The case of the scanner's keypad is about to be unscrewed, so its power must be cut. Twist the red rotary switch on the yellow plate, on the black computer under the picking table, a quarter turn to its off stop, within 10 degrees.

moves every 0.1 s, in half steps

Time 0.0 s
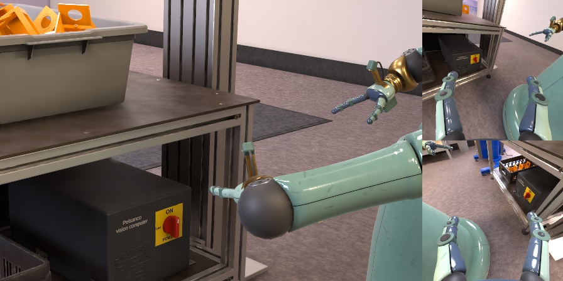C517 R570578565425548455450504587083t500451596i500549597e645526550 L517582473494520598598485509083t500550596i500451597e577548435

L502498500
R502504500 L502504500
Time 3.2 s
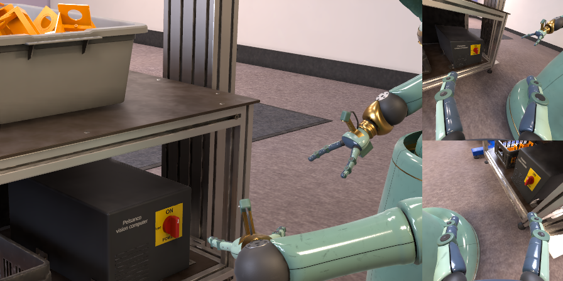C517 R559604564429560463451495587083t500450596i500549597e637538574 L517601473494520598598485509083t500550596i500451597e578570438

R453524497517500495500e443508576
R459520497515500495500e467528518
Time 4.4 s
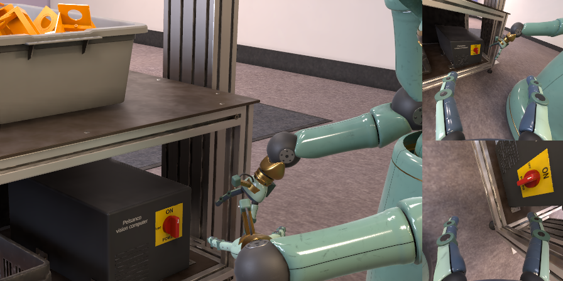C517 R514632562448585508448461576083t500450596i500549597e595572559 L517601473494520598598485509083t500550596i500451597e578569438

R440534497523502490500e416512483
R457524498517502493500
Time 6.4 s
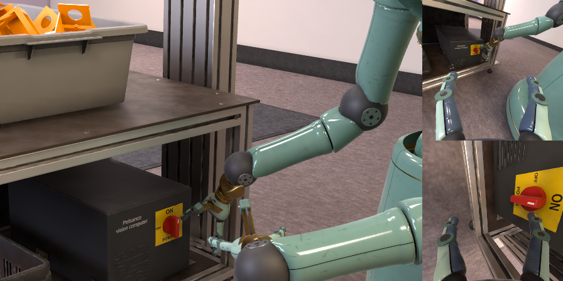C517 R500642568457587523433452557083t500450596i500549597e573572559 L517601473494519598598485509083t500550596i500451597e578570438

R491498494504496497500
R495496493509488494500
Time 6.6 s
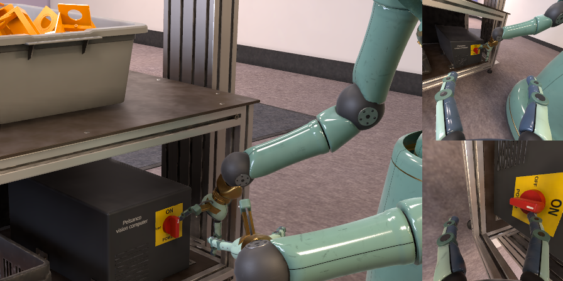C517 R499642567457587524432452555083t500450596i500549597e572572558 L517601473494519598598485509083t500550596i500451597e578570438

R498494500518478488500
R498494502524472487500
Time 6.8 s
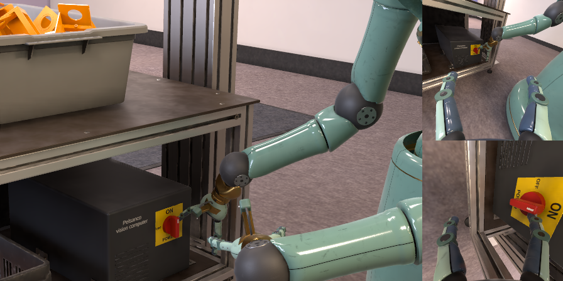C517 R499642568460587527426452547083t500450596i500549597e571572559 L517601473494519598598485509083t500550596i500451597e578570438

R498494502524470485500
R498496502524468485500
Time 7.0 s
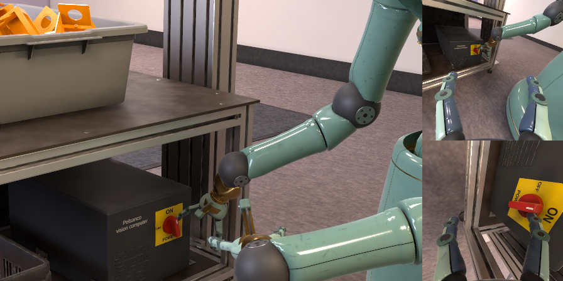C517 R499641569461587530420452535083t500450596i500548597e571572560 L517601473494519598598485509083t500550596i500451597e578570438

R499496504524468485500
R499496504523468483500i500502499
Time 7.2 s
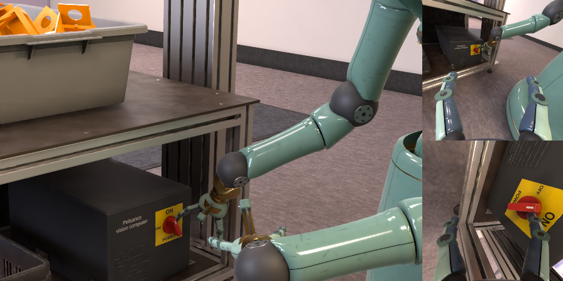C517 R500641570462586534414454522083t500450596i500549597e570571561 L517601473494519598598485509083t500550596i500451597e578570438

R497496505525468483500
R497498505526468485500
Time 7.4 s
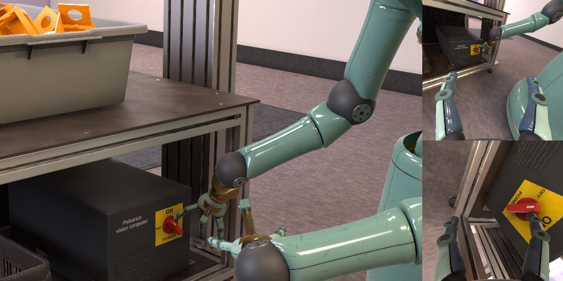C517 R499641571464585538410458509083t500450596i500548597e568571562 L517601473494519598598485509083t500550596i500451597e578570438

R497498505524468485500
R497496505523470483500
